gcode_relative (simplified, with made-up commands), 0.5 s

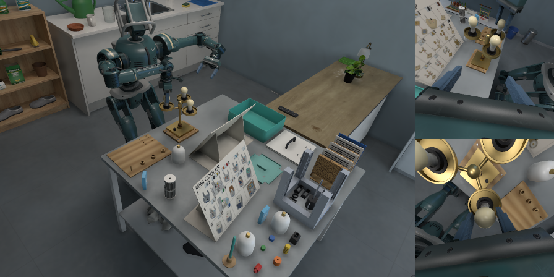R 397 -76 262, -1 -1 -100, 84 -55 0, 49. L 394 263 309, 14 -81 -57, -99 -17 0, 99. Base. Camera 1527 -1063 1193, -48 61 -63, 74 67 8

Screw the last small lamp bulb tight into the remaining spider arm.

T1 G91 G1 X0.3 Y0.2 Z0.0 A0.0 B-0.1 C-0.3 S37.1
